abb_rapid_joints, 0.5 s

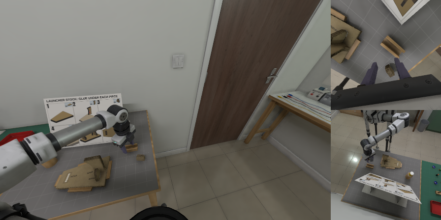R joints -80 107 93 121 76 79 82, 632 137 78, 0 0 -100, 85 -52 0, 47. Torso joints 579. Base. Camera 256 -11 583, 80 -10 -60, -13 -99 0
MoveAbsJ [-80.0,106.9,92.7,120.5,76.4,79.4,82.4], vmax, fine, tool0;
g_MoveTo 47.3;
Set_torso [578.9];
Set_base [0.0,0.0,0.0];

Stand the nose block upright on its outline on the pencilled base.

MoveAbsJ [-75.0,108.0,92.6,130.2,81.7,79.8,46.2], vmax, fine, tool0;
Set_base [-0.1,0.2,0.0];
